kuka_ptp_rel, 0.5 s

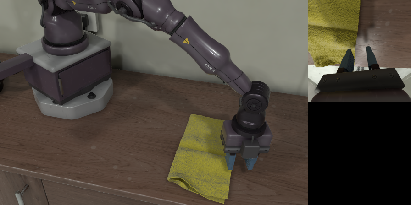R joints 7 72 24 58 -28 55 -112, 544 43 849, 0 0 -100, 76 64 0, 34. Camera 700 -470 1392, -50 62 -61, 77 64 2

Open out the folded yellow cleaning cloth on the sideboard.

PTP_REL {A1 2.74, A2 1.90, A3 -2.89, A4 0.34, A5 2.36, A6 -3.91, A7 9.10}
